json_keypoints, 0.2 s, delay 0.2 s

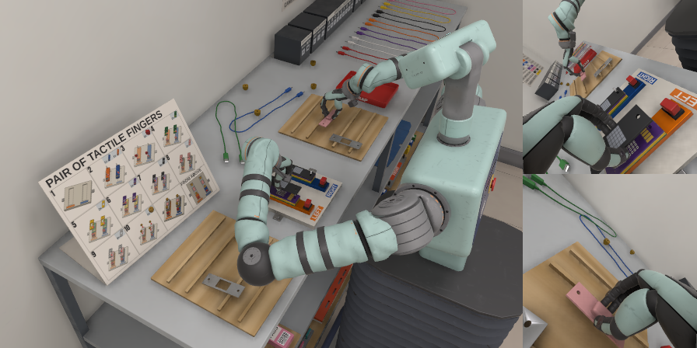R 460 -340 906, 3 0 -100, 99 -10 3, 13, tips 13 26 104, 18 52 105, 3 53 105. L 434 54 924, -3 -1 -100, 0 100 -1, 29, tips 13 -19 104, 17 -60 105, 3 -61 105. Base. Camera 15 927 1847, 36 -64 -68, -87 -50 1
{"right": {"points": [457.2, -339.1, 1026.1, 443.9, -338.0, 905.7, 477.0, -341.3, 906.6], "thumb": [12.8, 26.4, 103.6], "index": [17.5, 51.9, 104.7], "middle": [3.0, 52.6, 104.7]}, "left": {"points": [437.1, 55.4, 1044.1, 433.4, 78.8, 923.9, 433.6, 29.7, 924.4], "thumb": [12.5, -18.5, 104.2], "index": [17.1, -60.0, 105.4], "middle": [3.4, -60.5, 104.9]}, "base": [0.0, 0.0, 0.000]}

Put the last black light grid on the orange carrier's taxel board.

{"right": {"points": [457.2, -339.0, 1026.1, 450.6, -338.7, 905.9, 470.5, -340.6, 906.4], "thumb": [14.0, 38.3, 99.7], "index": [16.9, 43.5, 102.0], "middle": [3.2, 49.2, 103.5]}, "left": {"points": [437.6, 56.6, 1042.3, 433.9, 72.5, 922.2, 434.1, 38.3, 922.6], "thumb": [12.5, -32.5, 101.2], "index": [16.8, -49.8, 103.3], "middle": [3.3, -56.5, 103.9]}}
